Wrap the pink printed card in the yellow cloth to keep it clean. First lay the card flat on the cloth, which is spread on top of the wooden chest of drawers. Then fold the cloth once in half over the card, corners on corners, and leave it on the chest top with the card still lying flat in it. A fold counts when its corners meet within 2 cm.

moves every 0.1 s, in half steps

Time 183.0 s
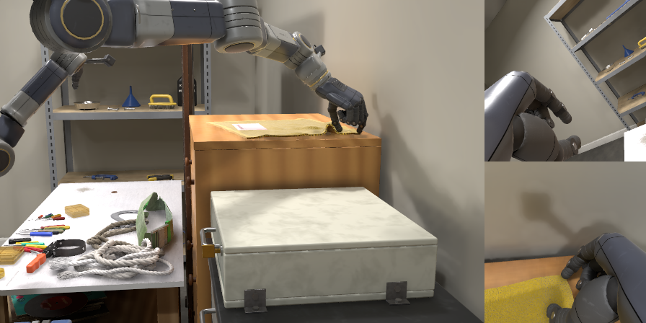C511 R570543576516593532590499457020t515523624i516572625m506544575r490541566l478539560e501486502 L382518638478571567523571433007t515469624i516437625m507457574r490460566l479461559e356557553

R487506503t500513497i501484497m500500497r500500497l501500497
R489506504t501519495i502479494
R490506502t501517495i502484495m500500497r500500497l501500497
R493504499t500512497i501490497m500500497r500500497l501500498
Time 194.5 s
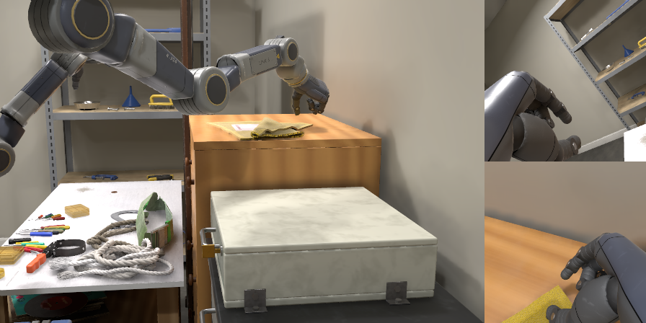C511 R548536611489580559598498521021t515521625i515572626m506543574r490540566l479539559e483517513 L382518638478571567523571433007t515469624i516437625m507457574r490460566l479461559e355556553

R500498497
hold
hold
R493508502496496499500
R491520505491494498500
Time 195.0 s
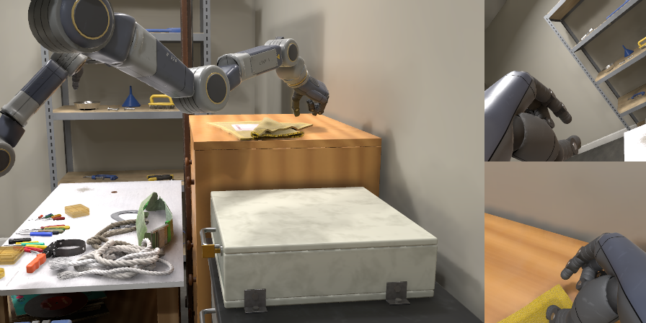C511 R548538612488581557597498523021t515521625i515572626m506543574r490540566l479539559e483516513 L382518638478571567523571433007t515469624i516437625m507457574r490460566l479461559e355556553

R490528510491492498500
R490530510491492498500
R493522505
R496514499
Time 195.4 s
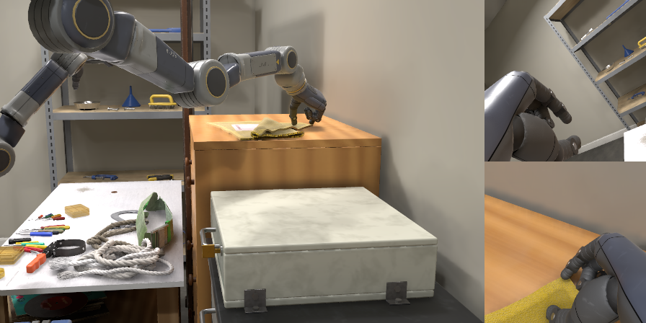C511 R547544614487584553596499527021t515521625i515572626m506543574r490540566l479539559e483514515 L382518638478571567523571433007t515469624i516437625m507457574r490460566l479461559e355556553

R497508497
hold
Rt499500500
hold
Ri499501500
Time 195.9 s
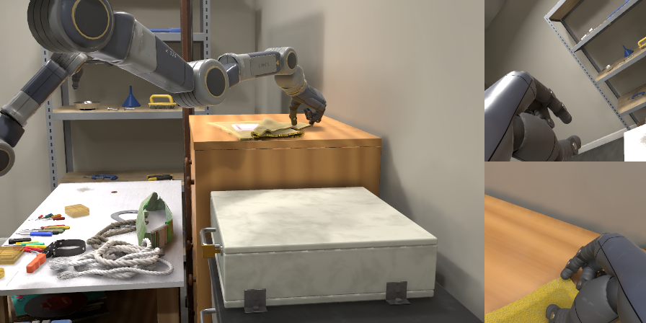C511 R546544614487584553596499527021t516522624i515572626m506543574r490540566l479539559e483514515 L382518638478571567523571433007t515469624i516437625m507457574r490460566l479461559e355556553

R495506496t498500500
R493506496t499500500i500499500
R488508495t500508498i501491498m500500499r500500499l500500499
R487508494498500499500t500515497i502483496m500500497r500500497l501500498
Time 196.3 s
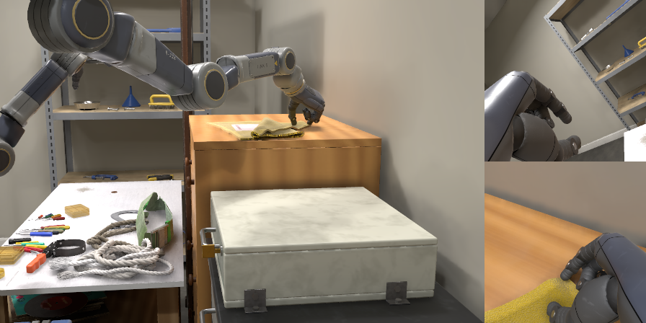C511 R545544613487584553596498527014t516526623i516567625m506543574r490540565l479539559e482515515 L382518638478571567523571433007t515469624i516437625m507457574r490460566l479461559e355556553

R488508495t501520495i503479494l501500497
R493506496m500500497r500500497
R495504496t500511496i501491497m500500497r500500497l501500497
R494504498t500510497i501491497m500500497
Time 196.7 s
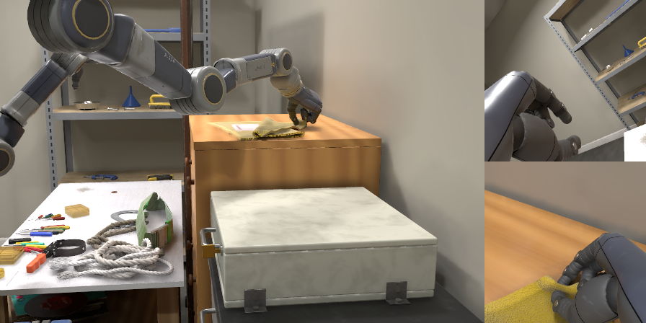C511 R544545613487584553596498527000t517538621i517556622m506543570r491540561l479539555e481517514 L382518638478571567523571433007t515469624i516437625m507457574r490460566l479461559e355556553

R493506496t500511497i501490497m500500497r500500497l500501498
R493506496i501489497m500500497l500500498
R493508496t500512496i502488496m500500497r499501497l500500498
Rt500513495i502487495m500500497l500501498
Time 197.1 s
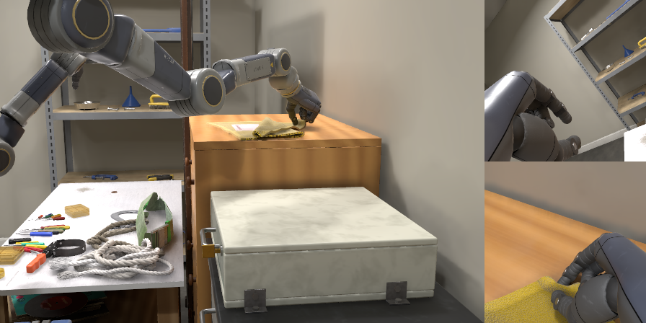C511 R543545613487584553596498527000t518538622i517556623m506544566r490540558l479539553e481518514 L382517638478571567523571433007t515469624i516437625m507457574r490460566l479461559e355556553

R494510498t500514495i502486495m500500497
R494510498m500501498r500501499l500501499
Rl500501499
Rt500515495i503485495m500501499r500501499
Ri503485494r500501499l500501499
Rr500501499
Rt499516494i501484493r500502499
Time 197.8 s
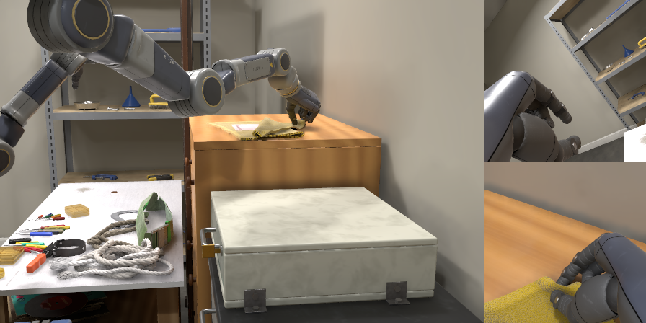C511 R543544613487584553596497527000t517539623i517555624m506545563r490543556l478542551e481518514 L382518638478571567523571433007t515469624i516437625m507457574r490460566l479461559e355556553

hold
hold
R495512496
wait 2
R497500497
R495498496
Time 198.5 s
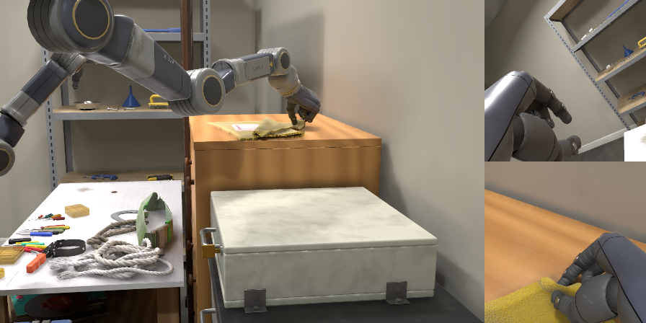C511 R543544613487584552596498527000t517538623i516555624m507545563r490543555l478542551e481518514 L382518638478571567523571433007t515469624i516437625m507457574r490460566l479461559e355556553

R494486498
R490468497501502498500
R477452499504506493500t500517493
R463448501506508487500
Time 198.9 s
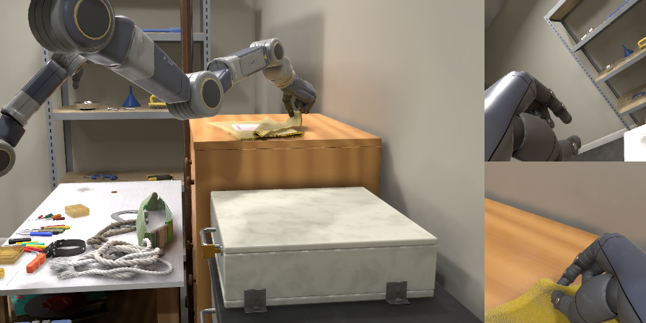C511 R539537614492584554597494524000t517538623i516555624m507545563r490544555l478542551e480519514 L382517638478571567523571433007t515469624i516437625m507457574r490460566l479461559e355556553

R453446503507510482500
R446448502506512479500
R435460506508514478500
R425472506507514475500i503483493
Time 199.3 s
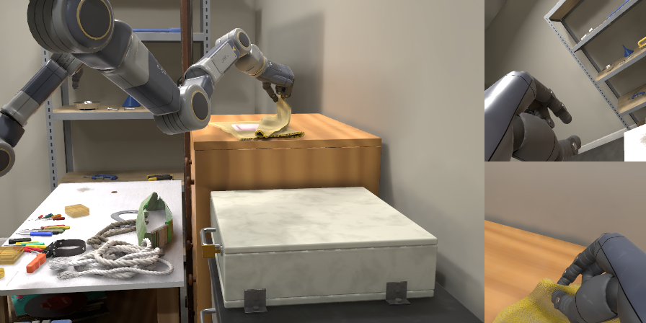C511 R527527615511580559596477514000t517539623i516555624m507545563r490544555l478542551e474526514 L382518638478571567523571433007t515469624i516437625m507457574r490460566l479461559e355556553

R415484506507514472500t501516494
R410494506507514469500
R408500508506516471500t501517494
R411502507506516471500
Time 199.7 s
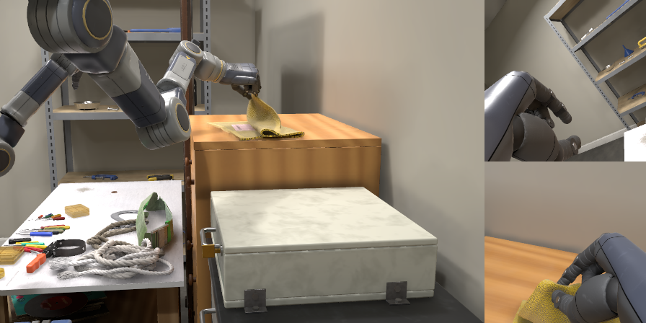C511 R511526617532574560591458503000t517539623i516556624m507545563r490544555l478542551e464533514 L382518638478571567523571433007t515469624i516437625m507457574r490460566l479461559e355556553

R421510505504514473500
R429520504502512476500t501517493i504482492
R435528504499510479500
R441534503500510482500i501481492
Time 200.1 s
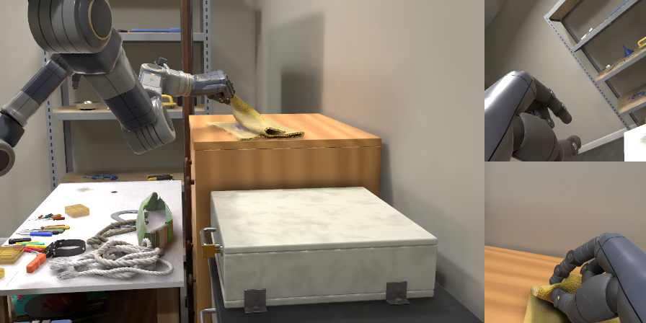C511 R493530619552564557580440493000t516541623i528552624m507545563r490544555l478542551e456535515 L382518638478571567523571433007t515469624i516437625m507457574r490460566l479461559e355556553

R446534502500508482500i493485493
R449530502500508482500i491489495
R463524501500506487500i493488494
R477514499501504493500t508514495i499484493
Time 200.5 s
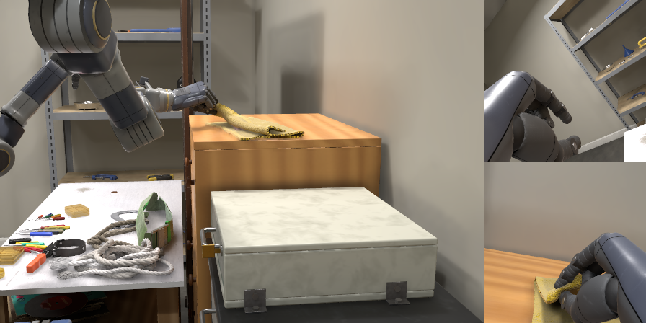C511 R484536620562557554572431489000t507543621i519553624m507545563r490544555l478542551e450534518 L382518638478571567523570433007t515469624i516437625m507457574r490460566l479461559e355556553

R490506497
Rt510515495
Ri503482492
hold
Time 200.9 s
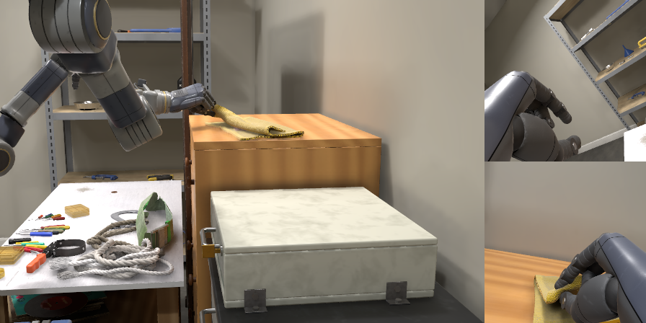C511 R483537620563557553572431489000t508542622i519553625m507545563r490544555l478542551e449534518 L382518638478571567523571433007t515469624i516437625m507457574r490460566l479461559e355556553

hold
Rt509516494
Rt508516494i499483492
R503498497
hold
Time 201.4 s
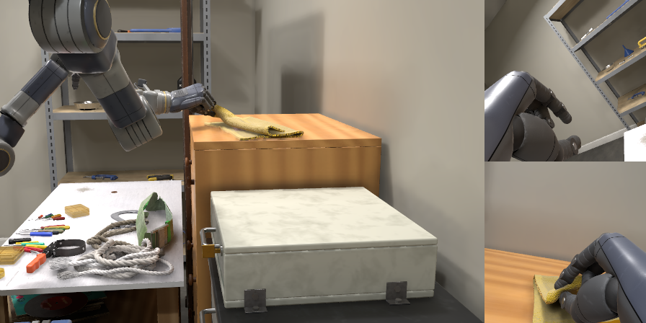C511 R483537620563557553572431489000t507542622i518553625m507545563r490544555l478542551e449534518 L382518638478571567523571433007t515469624i516437625m507457574r490460566l479461559e355556553

hold
hold
hold
R494502498
R489506501
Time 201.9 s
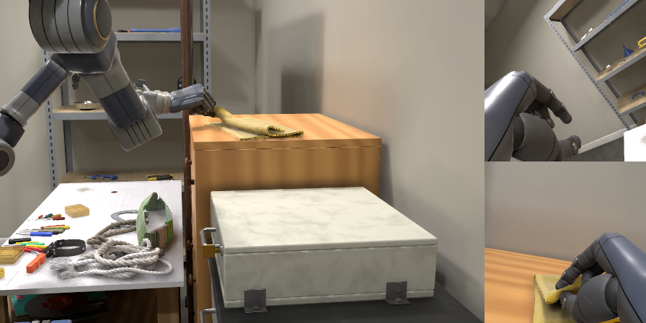C511 R483538620563557553572431489000t506542622i517553625m507545563r490544555l478542551e449534519 L382518638478571567523571433007t515469624i516437625m507457574r490460566l479461559e355556553

R486510504
R486514504
R492514501
R497512497
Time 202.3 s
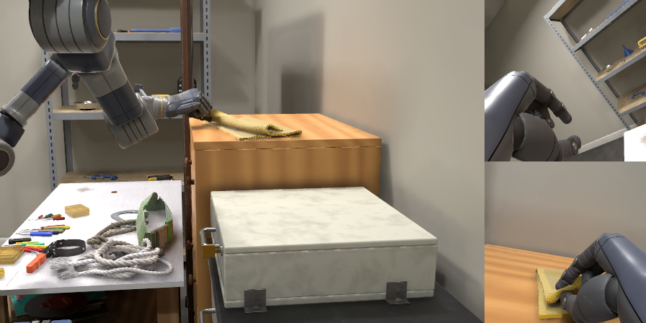C511 R481540621563557553572431489000t506542622i517553625m507545563r490544555l478542551e447533520 L382518638478571567523570433007t515469624i516437625m507457574r490460566l479461559e355556553

hold
R501500496
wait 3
Rr499500500
R503496497t510509498i502489496m500499503r499499502l500499501
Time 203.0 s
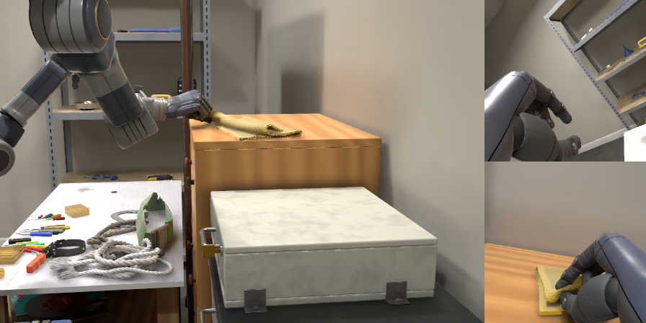C511 R480541621563557553572431489000t506542622i517553625m507545563r490543556l478542551e447533520 L382518638478571567523571433007t515469624i516437625m507457574r490460566l479461559e355556553

R504494495t509498501i499500499m500499507r500498506l501498506
R504494495t509492503i498507501m500498508r501496507l501498505
R504494495t510488503i497511501m500499508r500498507l501499506
R505494497t509492502m500500505
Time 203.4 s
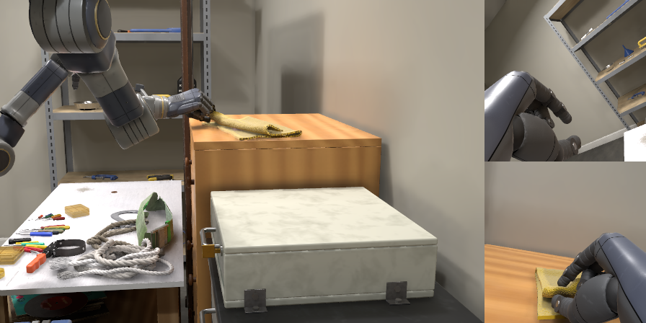C511 R481540621563557553572431489004t515533625i515561626m507543573r490540564l479539557e447533520 L382518638478571567523571433007t515469624i516437625m507457574r490460566l479461559e355556553

R505494497t503491500i499508500r500501503l500499502
R504494495t500498500i500502500r500500502l500500502
R495494493t498497500i500503500
R488494490t498498500
